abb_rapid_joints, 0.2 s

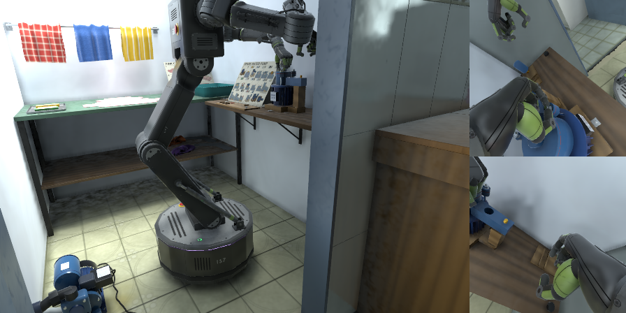R joints 63 50 -54 123 52 -90 52, 473 -184 1036, 0 0 -100, 99 13 0, 23, tips 17 21 106, 17 73 107, 6 44 74, -10 40 66, -21 39 60. L joints 85 36 -92 87 113 -57 -47, 496 68 965, 0 -1 -100, -1 100 -1, 0, tips 18 -37 105, 19 -56 107, 7 -44 63, -10 -41 57, -22 -41 51. Torso joints 454. Base. Camera -329 -1296 1027, 35 88 -32, 93 -38 -3
T_ROB_R: MoveAbsJ [63.3,50.4,-53.5,122.7,52.5,-89.7,51.9], vmax, fine, tool0;
T_ROB_R: g_MoveTo 23.0;
T_ROB_R: Set_thumb [16.8,20.5,106.1];
T_ROB_R: Set_index [16.9,73.2,107.3];
T_ROB_R: Set_middle [6.2,43.8,74.3];
T_ROB_R: Set_ring [-9.6,39.8,65.9];
T_ROB_R: Set_little [-21.1,39.2,59.9];
T_ROB_L: MoveAbsJ [85.1,35.8,-92.1,86.7,112.7,-56.6,-47.3], vmax, fine, tool0;
T_ROB_L: g_MoveTo 0.0;
T_ROB_L: Set_thumb [18.2,-37.0,105.1];
T_ROB_L: Set_index [19.2,-56.3,107.0];
T_ROB_L: Set_middle [6.8,-44.2,63.4];
T_ROB_L: Set_ring [-9.7,-41.4,57.1];
T_ROB_L: Set_little [-22.4,-41.1,51.3];
Set_torso [453.8];
Set_base [0.0,0.0,0.0];

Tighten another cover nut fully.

T_ROB_R: MoveAbsJ [63.3,50.4,-53.6,122.6,52.5,-89.7,51.9], vmax, fine, tool0;
T_ROB_R: g_MoveTo 23.6;
T_ROB_R: Set_thumb [16.8,20.5,106.2];
T_ROB_R: Set_index [16.6,74.0,107.6];
T_ROB_R: Set_middle [6.2,43.9,74.4];
T_ROB_R: Set_ring [-9.7,39.9,65.6];
T_ROB_R: Set_little [-20.6,39.2,59.9];
T_ROB_L: MoveAbsJ [85.1,35.6,-92.3,86.5,112.5,-56.7,-47.1], vmax, fine, tool0;
T_ROB_L: g_MoveTo 7.6;
T_ROB_L: Set_thumb [18.2,-30.1,106.1];
T_ROB_L: Set_index [18.2,-64.3,108.0];
T_ROB_L: Set_middle [6.8,-43.2,70.4];
T_ROB_L: Set_ring [-9.8,-40.6,61.6];
T_ROB_L: Set_little [-21.4,-39.1,56.3];
Set_base [-0.1,0.1,0.0];
